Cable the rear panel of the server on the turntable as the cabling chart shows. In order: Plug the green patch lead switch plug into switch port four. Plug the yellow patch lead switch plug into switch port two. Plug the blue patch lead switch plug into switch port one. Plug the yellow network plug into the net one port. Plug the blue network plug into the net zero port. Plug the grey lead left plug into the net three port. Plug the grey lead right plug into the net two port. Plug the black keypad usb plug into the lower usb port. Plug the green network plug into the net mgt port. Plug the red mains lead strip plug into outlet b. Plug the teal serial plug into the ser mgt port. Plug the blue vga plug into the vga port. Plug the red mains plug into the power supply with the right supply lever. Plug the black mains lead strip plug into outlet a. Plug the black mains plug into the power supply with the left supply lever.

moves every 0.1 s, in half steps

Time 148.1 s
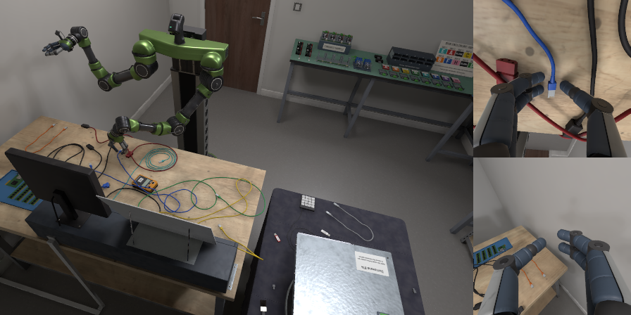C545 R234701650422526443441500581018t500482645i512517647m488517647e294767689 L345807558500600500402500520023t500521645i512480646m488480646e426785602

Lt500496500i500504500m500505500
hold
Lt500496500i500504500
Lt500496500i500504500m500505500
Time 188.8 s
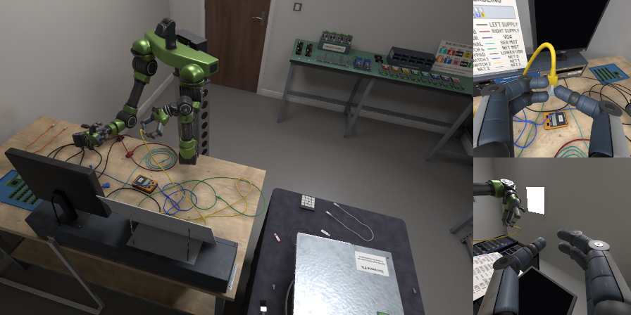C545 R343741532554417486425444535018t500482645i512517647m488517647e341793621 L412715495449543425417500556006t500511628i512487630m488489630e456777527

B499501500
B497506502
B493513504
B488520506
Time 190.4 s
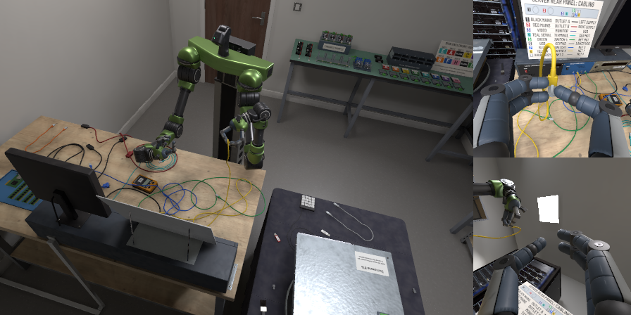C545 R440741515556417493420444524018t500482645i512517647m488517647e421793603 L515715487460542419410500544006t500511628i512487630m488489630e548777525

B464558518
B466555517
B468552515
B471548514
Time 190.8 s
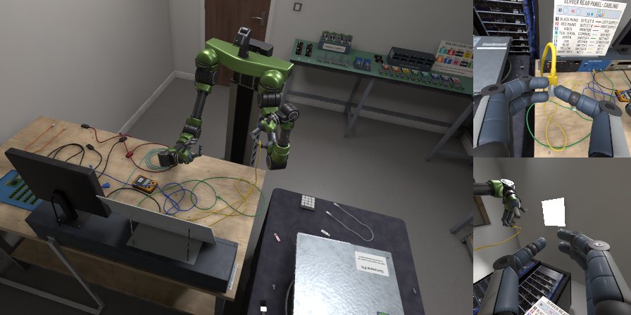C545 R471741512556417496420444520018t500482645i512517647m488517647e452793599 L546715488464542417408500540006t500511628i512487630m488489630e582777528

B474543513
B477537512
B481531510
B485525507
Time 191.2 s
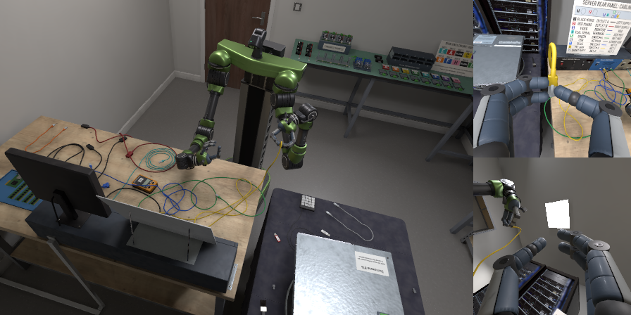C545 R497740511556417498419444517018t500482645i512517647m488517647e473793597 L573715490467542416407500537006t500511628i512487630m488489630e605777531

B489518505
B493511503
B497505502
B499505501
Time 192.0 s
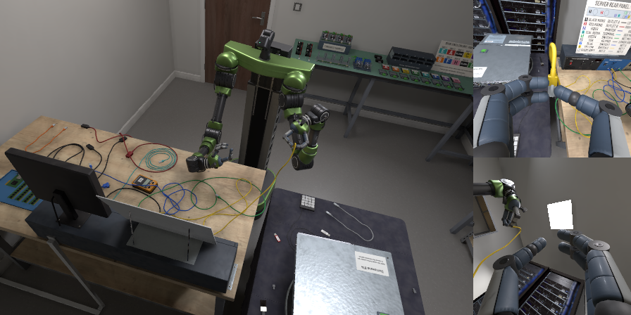C545 R513741507556417499418444515018t500482645i512517647m488517647e488793594 L590715488469543415406500534006t500511628i512487630m488489630e622777530

B493540510
B492546512
B491551513
B490556515
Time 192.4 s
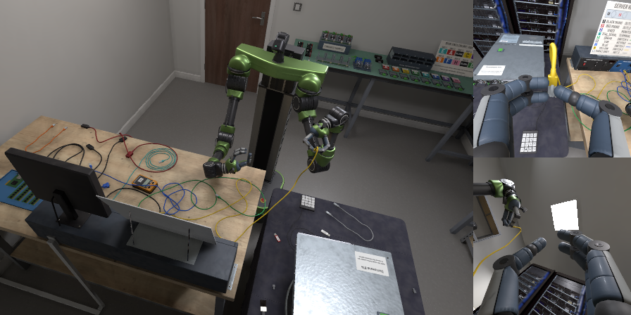C545 R538741500556417501418444512018t500482645i512517647m488517647e508793586 L615715483472543414405500531006t500511628i512487630m488489630e645777527

B490560516
B489563517
B488566517
B488568517
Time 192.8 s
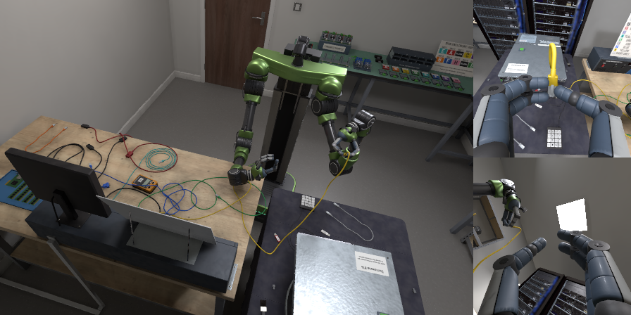C545 R573741492556417504417444508018t500482645i512517647m488517647e538793576 L651715479477543413403500526006t500511628i512487630m488489630e677777524

B488568518
B488567518
B488566518
B488564517
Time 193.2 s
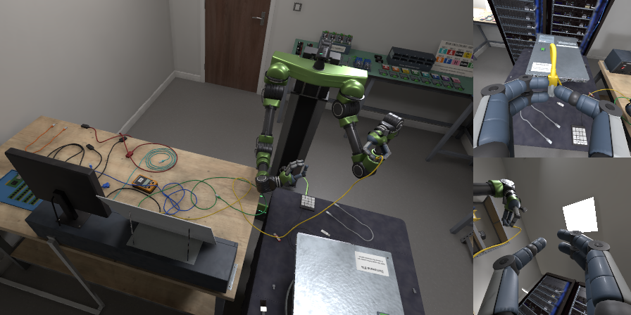C545 R609741485556417507417444504018t500482645i512517647m488517647e570793567 L688715476481543411402500521006t500511628i512487630m488489630e712777523

B489562516
B490558515
B491554514
B491548513
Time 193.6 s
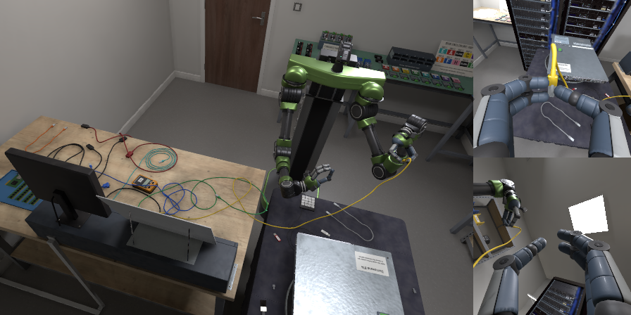C545 R641741480555417510417444500018t500482645i512517647m488517647e598793561 L719715475485543411401500516006t500511628i512487630m488489630e742777523

B493543511
B494536510
B495529508
B496522506
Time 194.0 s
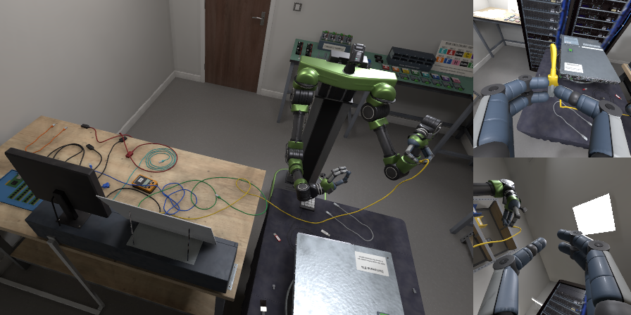C545 R659741478555417511417444498018t500482645i512517647m488517647e616793557 L738715475487543410401500514006t500511628i512487630m488489630e761777524

B497515503
B499507502
hold
hold
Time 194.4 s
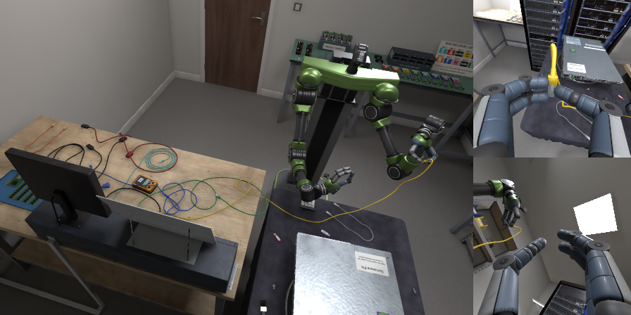C545 R663741478555417512417444497018t500482645i512517647m488517647e621793556 L742715476488542410401500513006t500511628i512487630m488489630e765777524

hold
hold
hold
hold
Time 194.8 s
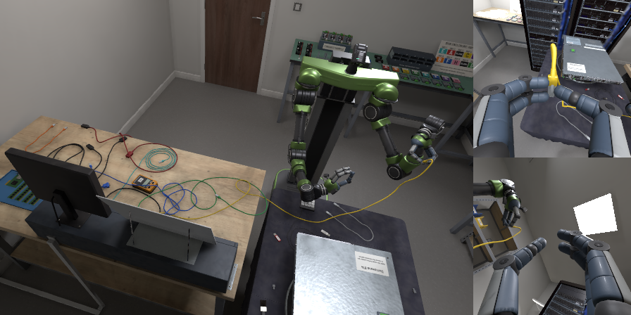C545 R663741478555417512417444497018t500482645i512517647m488517647e621793556 L742715476488542410401500513006t500511628i512487630m488489630e766777524

hold
hold
hold
R498506500 L480508502509510509500
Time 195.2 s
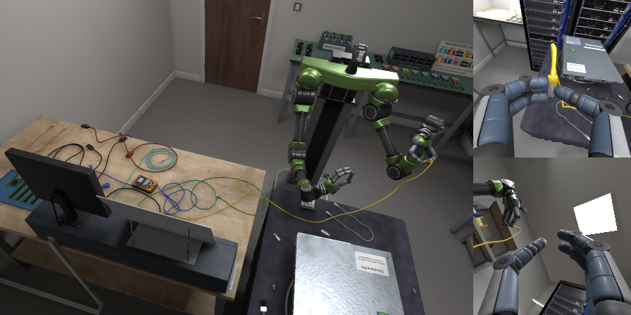C545 R662741478555417512417444497018t500482645i512517647m488517647e621793556 L741715476488543410401500513006t500511628i512487630m488489630e766777524

R496514497498500498500 L460522499518520518500
R493524491 L435536496532532530500
R490532487496500499500 L418548492543540537500
R488536487 L410552493552544542500
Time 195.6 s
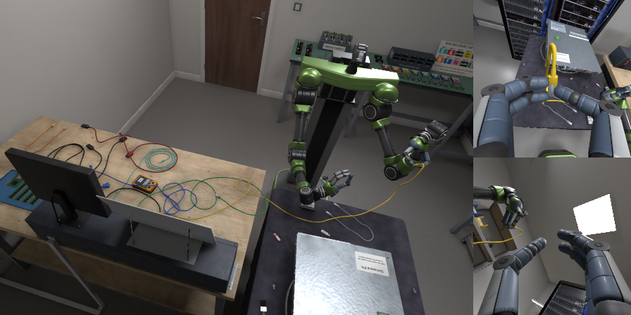C545 R662745476554417513417445498018t500482645i512517647m488517647e620792555 L731721475466554423406481528006t500511628i512487630m488489630e762779524

R491536489496500499500 L411554495556544545500
R491536491 L413552497558544547500
R491536491498500498500 L415550498560542547500
R491536493 L417548500560542547500
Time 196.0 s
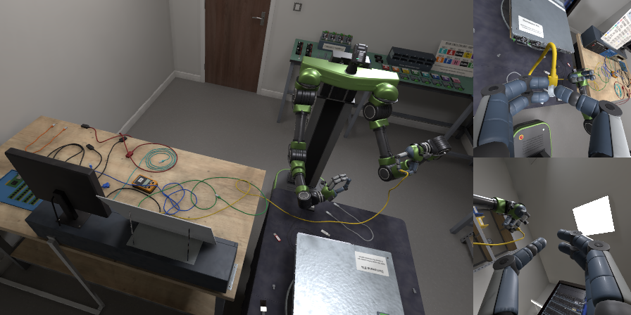C545 R660751474554417514416446499018t500482645i512517647m488517647e620790553 L717730474436561453423448537006t500511628i512487630m488489630e756783526

R491536495498500498500 L420546502562540547500
R493534495 L422544504564540546500
R493534495 L424542505566538544500
R493532495 L426542507568538544500
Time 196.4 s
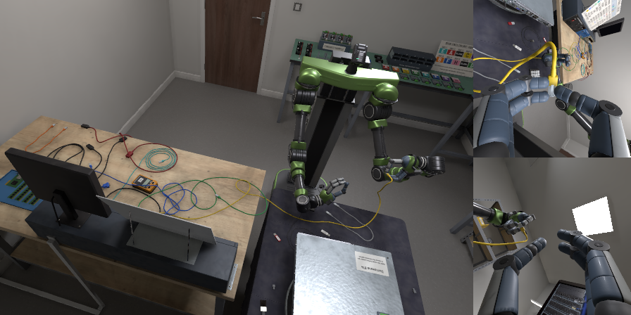C545 R659756473553417515416446499018t500482645i512517647m488517647e620789551 L704737475416552490447420528006t500511628i512487630m488489630e748788528

R494532497 L426542507568536542500
R494532497 L429540509570536542500
R494532497 L429540511569534540500
R494530497502500500500 L431538511571534538500
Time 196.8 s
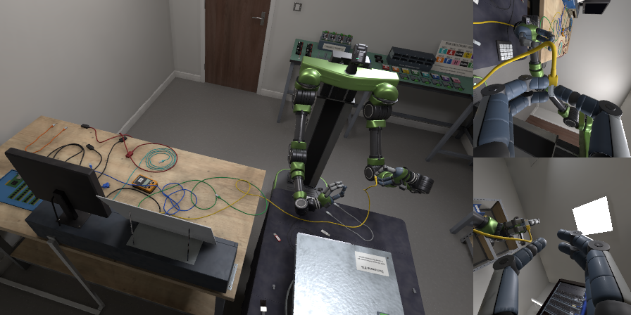C545 R658762472553417514416446499018t500482645i512517647m488517647e619787550 L693743477407529523470405502006t500511628i512487630m488489630e740793532

R494530497 L431538513573534535500
R494530497 L433538512573536535500
R494528497 L435540514575536533500
R496528497502502502500 L435540514574536531500
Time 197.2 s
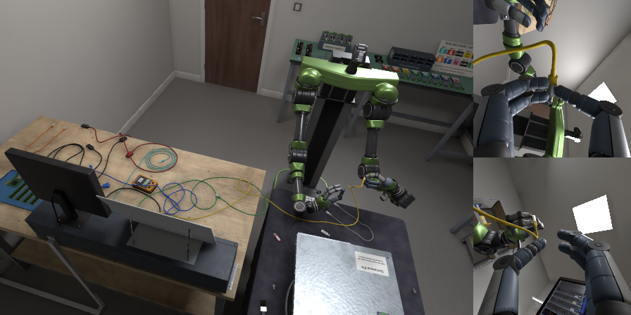C545 R658767471553416514416446499018t500482645i512517647m488517647e619785548 L683748479412497547486407467006t500512628i512487630m488489630e733798538

R496526497 L437540516576538529500
R498522498502502504500 L442538517576538529500
R502512500502502504500 L450534516572536525500
R514490502 L461526513553528518500
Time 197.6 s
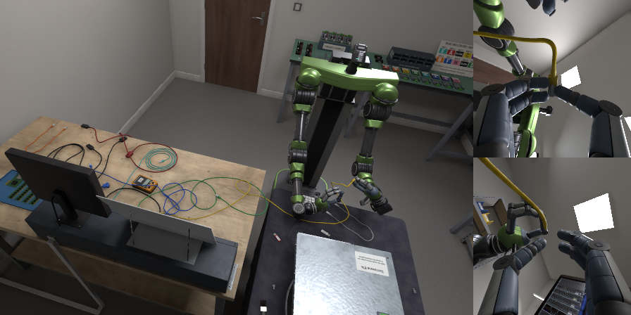C545 R657770470555417512417445499018t500482645i512517647m488517647e618783546 L674753481426464556488425435006t500512628i512487629m488489630e727803546

R527468507 L473518509531516510500
R533456508
R529456508 L493504505
R521468507
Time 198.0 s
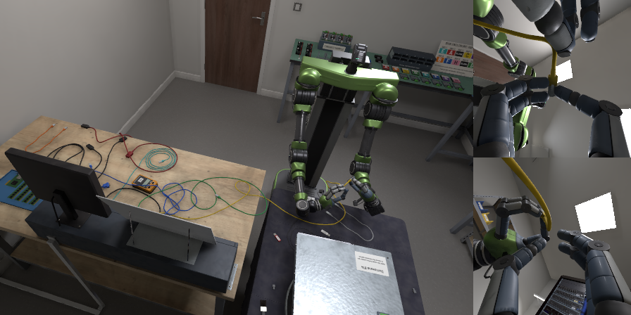C545 R662765470555417511417444499018t500482645i512517647m488517647e620786549 L672755482429456556487431429006t500512628i512487629m488489630e725804549

hold
L498500502500500500500
hold
hold
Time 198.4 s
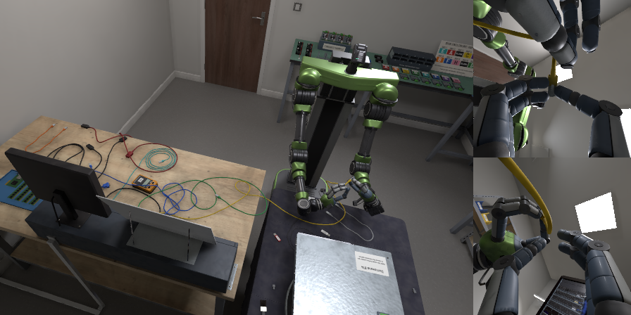C545 R663763471555417511417445499018t500482645i512517647m488517647e621787550 L672755482429456555487431429006t500512628i512487629m488489630e725804549

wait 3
R500498502 L500498502
L502498502
hold
hold
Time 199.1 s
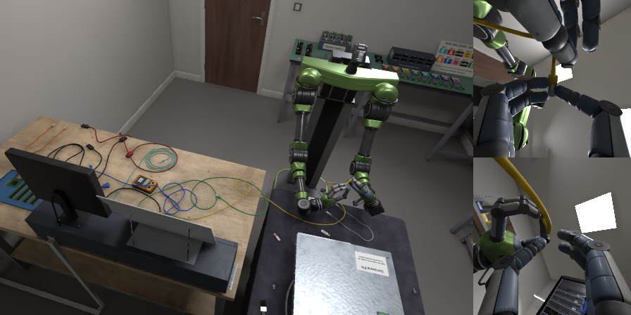C545 R663763471555417511417445499018t500482645i512517647m488517647e621787550 L672755482429456555487431429006t500512628i512487629m488489630e725804549

hold
hold
R505494511
R512490519
R517488526502502500500
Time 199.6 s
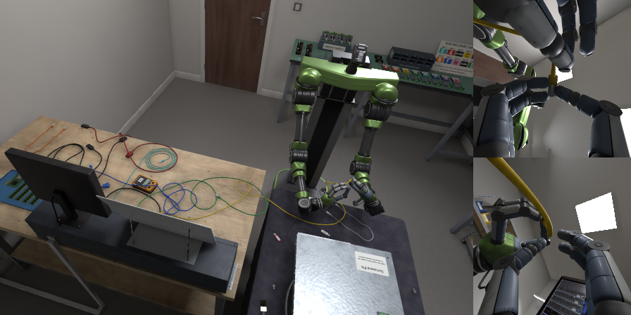C545 R664762472555417511417445499018t500482645i512517647m488517647e621788551 L672755482429456555487431429006t500512628i512487629m488489630e725804549

R518488528502502498500
R518488530
R520488530
R517488524
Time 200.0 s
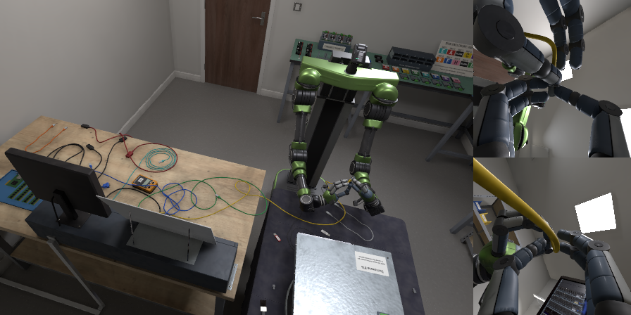C545 R667761476554417510416445499018t500482645i512517647m488517647e623793556 L672755482429456556487431429006t500512628i512487629m488489630e725804549

R512492519
R505494511
hold
hold
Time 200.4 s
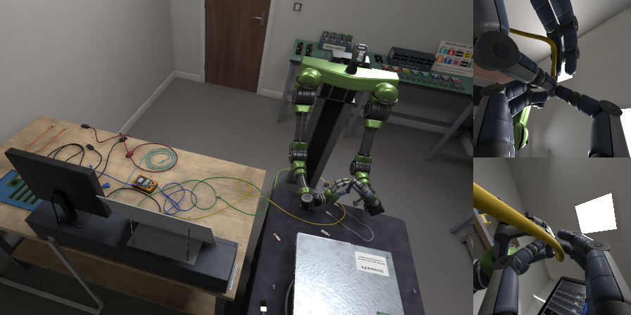C545 R668760478554417510416445499018t500482645i512517647m488517647e623795559 L672755482429456555487431429006t500512628i512487629m488489630e725804549

hold
Rt500508501i500491500
Rt500510500i500484495
hold
Rt500505499i500489494
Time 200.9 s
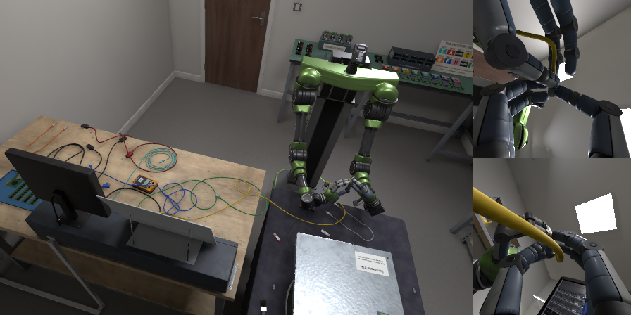C545 R668760478554417510416445499007t500489646i512508645m488517647e623795559 L672755482429456555487431429006t500512628i512487629m488489630e725804549

Rt500507498i500485491
Rt500511496i500481489
Rt500513495i500480489
Rt500516493i500480488 Lt500493497i500511493m500507496
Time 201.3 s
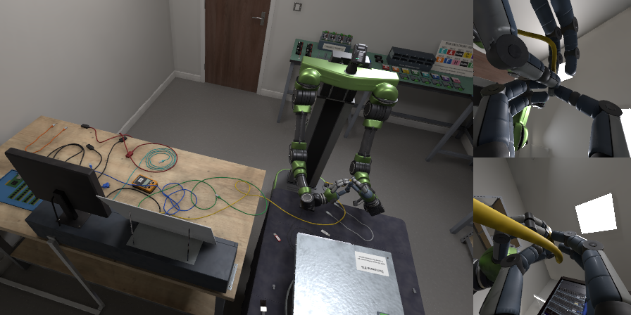C545 R668760478554417510416445499005t500490646i512507644m488517647e623795559 L672755482429456555487431429006t500512629i512487629m488489630e725804549

Rt500518492 Lt500495499i500509494m500506497
Rt500519490 Lt500495498
hold
Lm500505497
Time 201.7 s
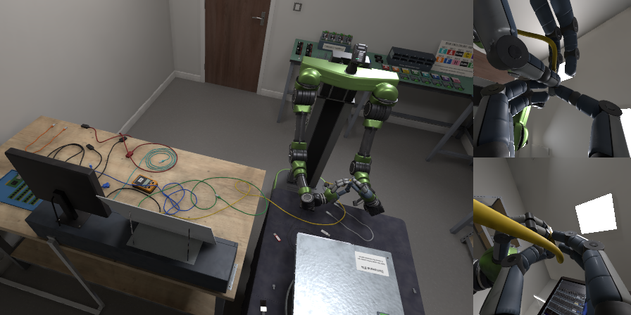C545 R669760478554417510416445499004t500492645i512508645m488517647e623795559 L672755482429456555487431429007t500512630i512488629m488489630e725804549

Lt500493496m500506496
Lt500491495i500510493m500507496
Rt500501500i500494498 Lt500490494i500511492m500508495
Rt500501500i500498499
Rt500500499i500501500m500501500 Lt500490494i500512492m500509495
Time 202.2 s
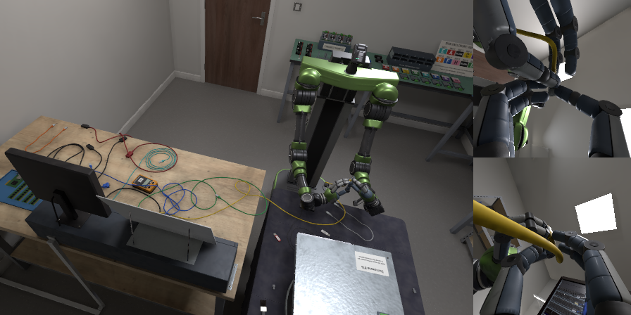C545 R668760478554417510416445499006t500490646i512509645m488517647e623795559 L672755482430456556487431429006t500512629i512488629m488489630e725804549

Rt500499499i500502500m500503500 Lt500493497i500510494m500507496
Rt500498499i500503500m500504500 Lt500494498m500506497
Rt500497500i500504500m500505500
Rt500489500i500509501m500505500 Lt500493497i500509495
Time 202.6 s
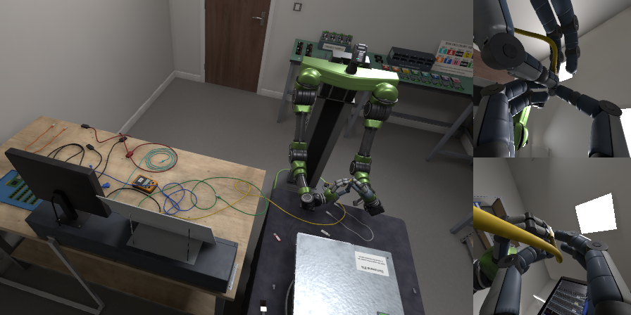C545 R668760478554417510416445499013t500487645i512513645m488521647e623795559 L672755482430456555487431429007t500513630i512488629m488489630e725804549

Rt500488500i500507501m500502500
Rt500489500i500505501m500498500
Rt500496500
Rt500501500i500502501
Rt500503500
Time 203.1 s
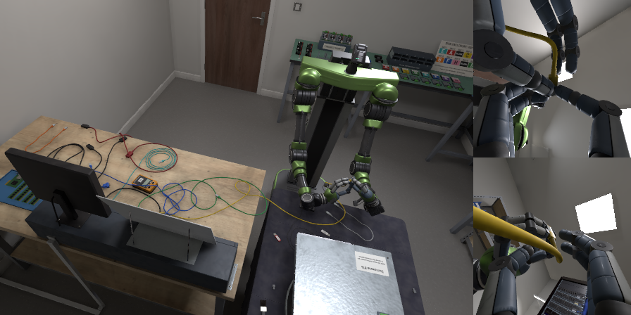C545 R668760478554417510416445499026t500477645i512519647m488520647e623795559 L672755482429456555487431429007t500512630i512488629m488489630e725804549

hold
R498498500
R496500497
R489504489
R484508484
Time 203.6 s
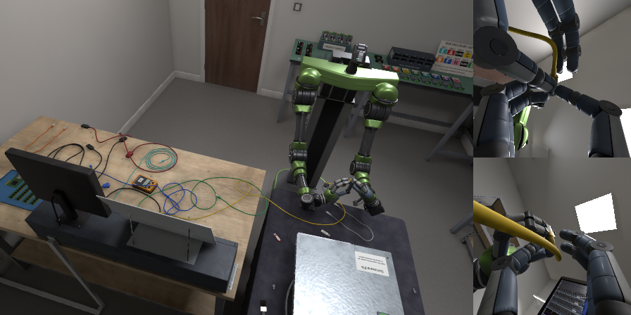C545 R668760477554417510416445499024t500479645i512520647m488520647e623794558 L672755482429456555487431429007t500512630i512488629m488489630e725804549

R481510478
R481508478
R488506483 Lt500492496
R493502493
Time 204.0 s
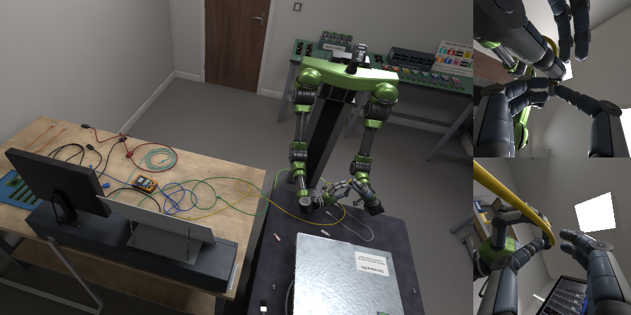C545 R665762473554417510416445499024t500479645i512520647m488520647e622791554 L672755482429456555487431429007t500512630i512488629m488489630e725804549

hold
hold
hold
R503494508494504497500
R508492513489508493500
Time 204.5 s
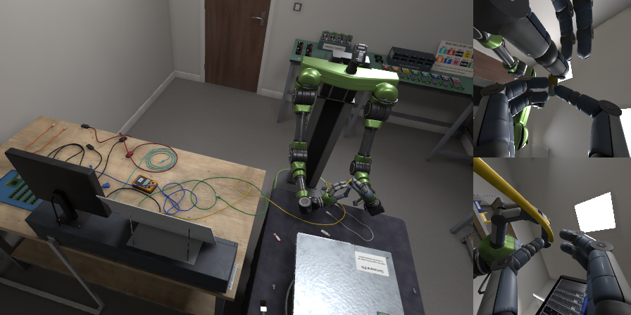C545 R665762473554417510416445499024t500479645i512520647m488520647e622790553 L672755482429456555487431429007t500512630i512488629m488489630e725804549

R515488520489508493500
R517488526494506497500
R515488522
R510492517
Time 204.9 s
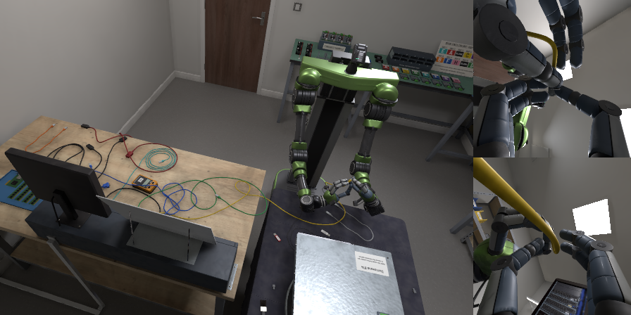C545 R667760476553416512415448505024t500479645i512520647m488520647e623793557 L672755482430456556487431429007t500512630i512488629m488489630e725804549

R505494511 Lt500492495i500508496
hold
hold
hold
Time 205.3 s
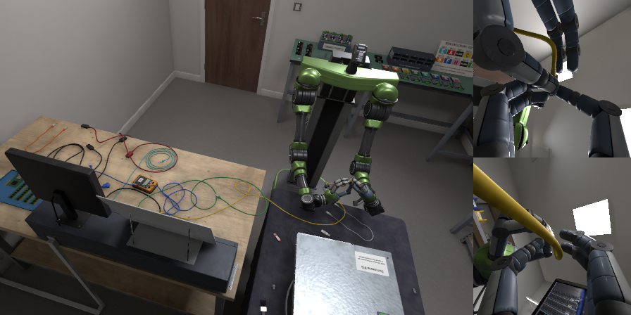C545 R668760477553416512415448505024t500479645i512520647m488520647e623794558 L672755482429456555487431429006t500512629i512487630m488489630e725804549

hold
R501500506
R501500508
hold
hold
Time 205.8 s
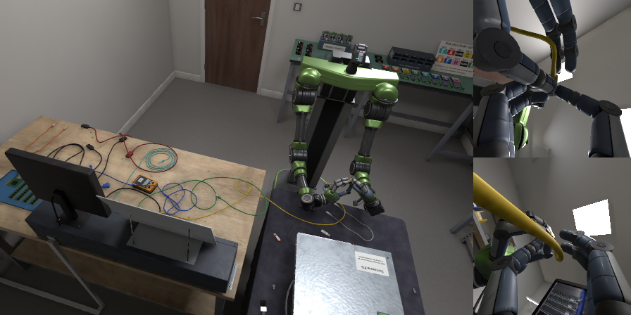C545 R668760477553416512415448505024t500479645i512520647m488520647e623795558 L672755482429456555487431429006t500512629i512487630m488489630e725804549

hold
hold
Rt500514499i500482495m500496500
hold
Ri500484496
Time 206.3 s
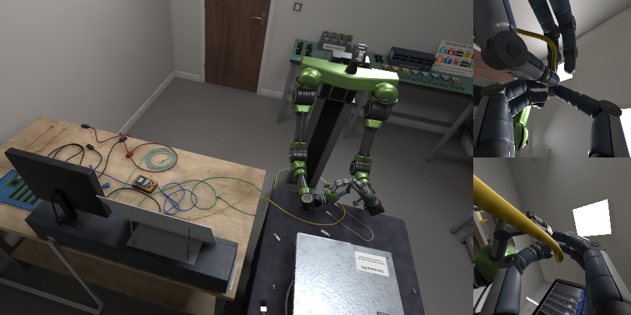C545 R668760478553416512415448505007t500489645i512508644m488517647e623795558 L672755482429456555487431429006t500512629i512487630m488489630e725804549

Rt500506500i500489497
Rt500508499i500483493
Rt500511498i500481490
Rt500514495i500480488
